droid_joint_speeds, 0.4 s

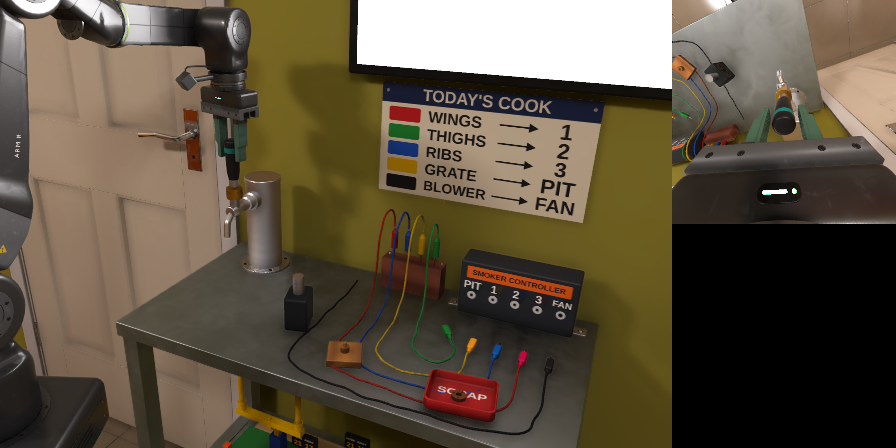R joints 26 28 68 0 84 -167, 492 -283 280, 0 0 -100, 63 78 0, 40. Torso joints 385. Camera -612 -515 596, 92 3 -38, 4 -100 1

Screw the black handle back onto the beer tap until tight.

[0.00, 0.00, 0.00, 0.00, 0.00, -0.01, 1.00, 0.000]
